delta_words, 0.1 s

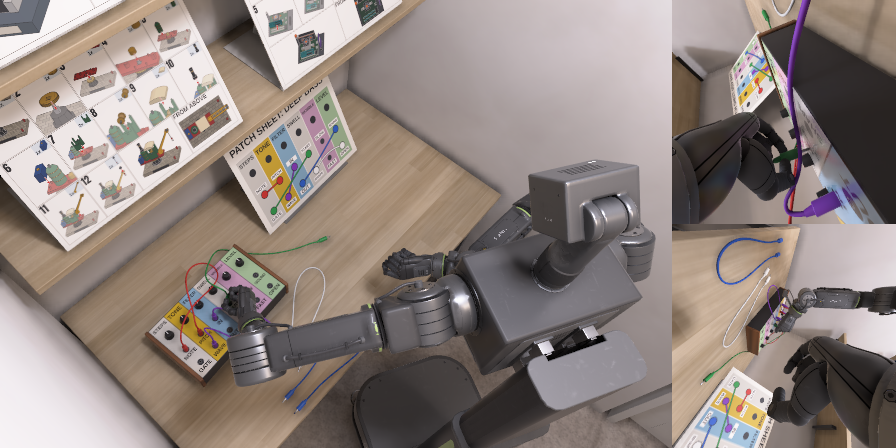R 204 1207 621, -58 36 73, -79 -3 -62, 12, tips 14 22 90, 14 57 92, 6 37 62, -9 33 56, -18 33 50. L -212 1297 539, -86 37 36, -37 5 -93, 1, tips 12 -29 90, 16 -47 92, 5 -38 53, -8 -36 47, -19 -36 42. Base. Camera 2187, 5 86 51, 100 -6 0

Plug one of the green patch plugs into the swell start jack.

R left 1 tipaway 0 open 1t500500500i500501500m500500500r500500500l499500499 L left 1 up 3 near 2 tipaway 0 close 1t505481488i504519486m500500500r500501500l500500500 B500500500
